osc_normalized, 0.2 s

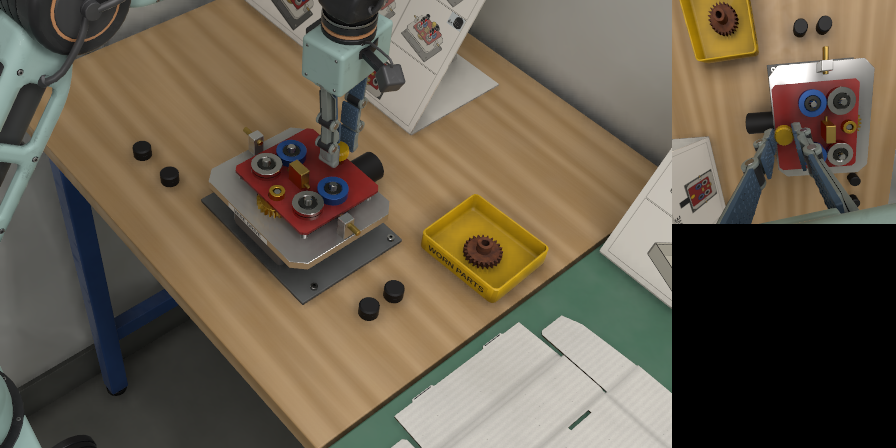R 578 98 114, 1 0 -100, -96 -29 -1, 26. Base. Camera 56 -583 939, 40 52 -75, 83 -56 6

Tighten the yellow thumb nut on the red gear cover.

[-0.001, -0.002, -0.001, 0.012, 0.003, -0.699, 0.76, 0.000, 0.000, 0.000]
